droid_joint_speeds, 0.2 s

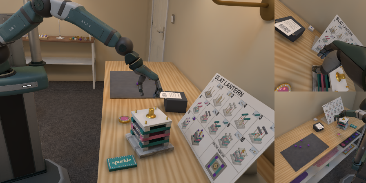R joints -54 45 74 23 -1, 460 583 160, 1 -1 -100, 57 82 0, 40, tips 15 19 124, 21 74 125, 4 74 126. Torso joints 615. Base. Camera 1213 110 545, -81 44 -39, 46 88 5

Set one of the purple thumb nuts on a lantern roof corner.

[-0.40, -0.13, 0.40, -0.28, 0.00, 0.58, 0.000, 0.000, 0.000, 0.000, 0.000, 0.000, 0.000, 0.000, 0.000, 0.000, 0.000, 0.000, 0.00]
